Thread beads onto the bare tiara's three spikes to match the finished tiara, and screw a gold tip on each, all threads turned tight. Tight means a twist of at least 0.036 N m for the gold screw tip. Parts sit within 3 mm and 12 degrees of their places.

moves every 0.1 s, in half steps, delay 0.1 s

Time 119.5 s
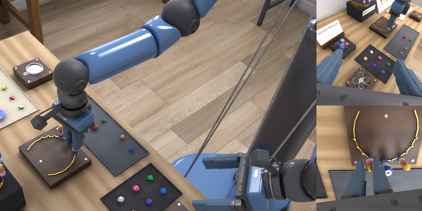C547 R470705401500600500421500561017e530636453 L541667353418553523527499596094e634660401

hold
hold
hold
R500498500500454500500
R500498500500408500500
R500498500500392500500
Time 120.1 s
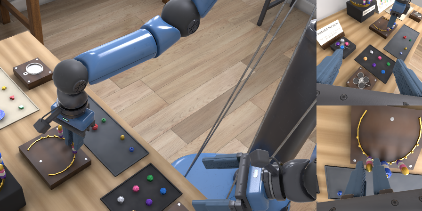C547 R470705401500600500408500540017e530636453 L541667353418553523527499596094e634660401

R500498500500390500500
R500498500500392500500
R500500500500392500500
R500500500500390500500
R500498500500390500500
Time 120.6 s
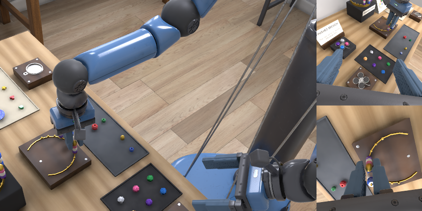C547 R470705401500600500419500441017e530636453 L541667353418553523527499596094e634660401

R502498501500392500500
R502500501500392500500
R500500500500392500500
R500500500500390500500
R500500500500390500500
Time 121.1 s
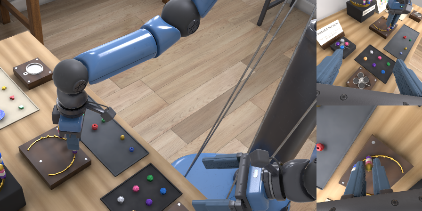C547 R470705401500600500510500401017e530636453 L541667353418553523527499596094e634660401

R500500500500392500500
R500498500500392500500
R500498500500392500500
R500500500500390500500
R501500503500390500500
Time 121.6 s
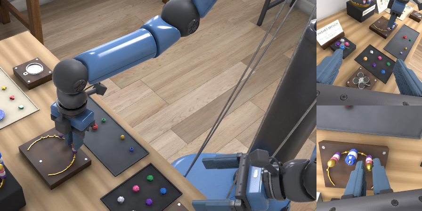C547 R470705401500600500591500459017e530636453 L541667353418553523527499596094e634660401

R501498503500392500500
R500500500500392500500
R500500500500390500500
R500500500500390500500
R500498500500390500500
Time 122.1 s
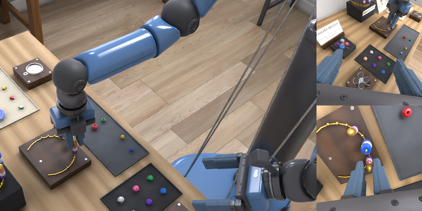C547 R470705401500600500581500558017e530636453 L541667353418553523527499596094e634660401

R500498500500390500500
R500500500499392502500
R500500500500392500500
R502500501500390500500
R500498500500398500490
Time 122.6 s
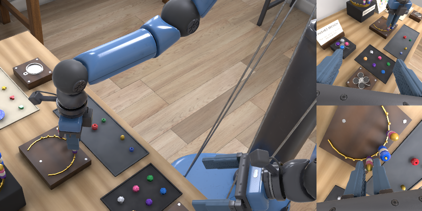C547 R470705401500600500490500600017e530636453 L541667353418553523527499596094e634660401

R500500500500434500500
R500500500500472500500
hold
hold
hold
